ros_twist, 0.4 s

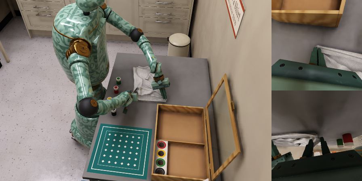R 333 -159 39, 11 74 -66, -99 1 -16, 24. L 547 -138 31, 34 -37 -86, -93 -1 -37, 2. Base. Camera 498 -1273 1261, -9 69 -72, 99 11 -1

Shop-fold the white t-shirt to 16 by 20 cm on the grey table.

right_twist: {linear: {x: -0.001, y: -0.050, z: 0.099}, angular: {x: -0.33, y: 0.00, z: 0.02}}
right_gripper: {position: 0.024}
left_twist: {linear: {x: 0.000, y: 0.000, z: 0.000}, angular: {x: 0.00, y: 0.00, z: 0.00}}
left_gripper: {position: 0.001}
cmd_vel: {linear: {x: 0.000, y: 0.000}, angular: {z: 0.000}}
